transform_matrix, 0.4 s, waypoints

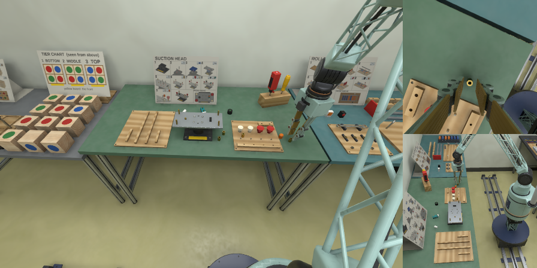R 684 -239 50, 0 0 -100, -96 -27 0, 31. Camera 60 214 674, 69 3 -72, 5 -100 0
matrix: 0.273 -0.962 -0.002 0.684 -0.962 -0.273 -0.001 -0.239 0.000 0.002 -1.000 0.050; gripper: 0.031

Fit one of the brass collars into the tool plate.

matrix: 0.369 -0.930 -0.002 0.684 -0.930 -0.369 -0.001 -0.239 0.001 0.002 -1.000 0.030
